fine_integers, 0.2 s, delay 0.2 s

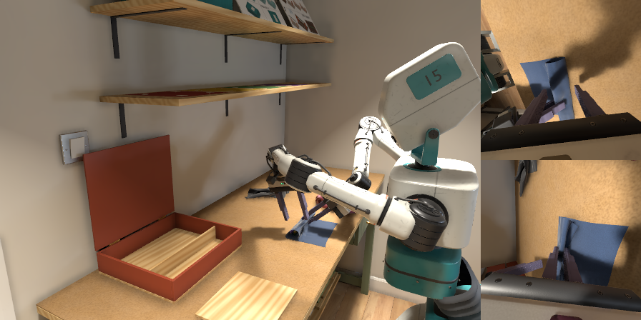R 451 -114 29, 72 7 -69, -69 -1 -72, 14. L 473 -53 61, -24 -18 -95, 97 1 -24, 71. Base. Camera 30 1109 596, 49 -83 -25, -86 -51 -1
45089,-11394,2861,-17577,16969,-6833,1355,47279,-5255,6118,-21322,-21938,4624,7070,0,0,0

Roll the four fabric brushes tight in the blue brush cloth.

45096,-11402,2863,-17574,16974,-6833,1004,46287,-6201,3956,-21658,-22260,3673,7070,0,1,2
